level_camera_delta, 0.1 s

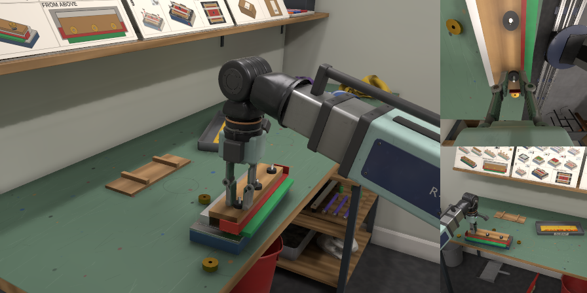R 48 385 728, 0 100 0, 90 0 -44, 21. Base. Camera 469, 1 36 93, 100 -3 0

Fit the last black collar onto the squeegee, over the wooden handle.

R500501500500500500494 B500500500
